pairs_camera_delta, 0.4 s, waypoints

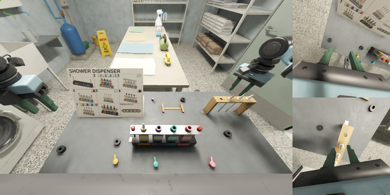R 460 -34 495, 0 67 74, -52 -63 57, 36. L -357 38 340, 1 66 75, 99 -12 9, 52. Base. Head 0 48. Camera 1333, 0 -67 -74

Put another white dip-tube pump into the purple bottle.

R: position x=+13 y=+0 z=+7 rotation rx=+0.5 ry=+0.5 rz=+0.4 | L: position x=+0 y=+0 z=+0
